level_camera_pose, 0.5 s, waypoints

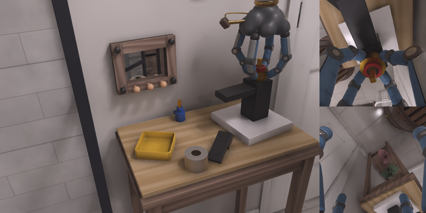R 612 318 769, 0 100 0, -88 0 -48, 195, tips 0 -110 179, 109 0 179, 0 109 179, -109 0 179. L 269 292 748, 0 100 1, -78 -1 62, 47, tips 0 33 178, 33 0 178, 0 -33 178, -33 -1 179. Base. Camera 485, -3 46 89, 100 7 0
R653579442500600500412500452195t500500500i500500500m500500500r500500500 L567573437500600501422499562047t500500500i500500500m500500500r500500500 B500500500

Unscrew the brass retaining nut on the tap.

L567573437500600500441500580053t500504499i503500500m500497500r497500500
